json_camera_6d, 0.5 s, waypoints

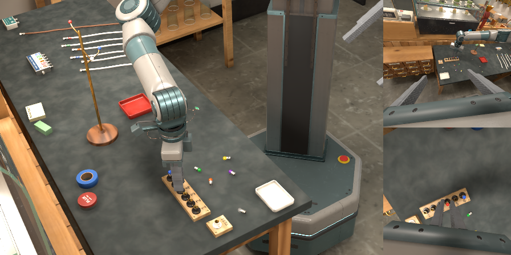R -33 145 1486, 7 77 64, 6 -64 76, 18. L 376 -148 1224, -67 62 40, -37 -75 55, 128. Camera 1898, -8 -77 -64
{"right": {"position": [-0.033, 0.145, 1.486], "rotation": [-0.995, 0.018, 0.094, 0.060, -0.642, 0.765], "gripper": 0.018}, "left": {"position": [0.376, -0.148, 1.224], "rotation": [-0.640, -0.220, -0.736, -0.369, -0.752, 0.546], "gripper": 0.128}}

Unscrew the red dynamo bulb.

{"right": {"position": [-0.032, 0.144, 1.487], "rotation": [-0.274, -0.600, 0.751, 0.959, -0.231, 0.165], "gripper": 0.018}, "left": {"position": [0.376, -0.148, 1.224], "rotation": [-0.640, -0.221, -0.736, -0.369, -0.752, 0.547], "gripper": 0.128}}
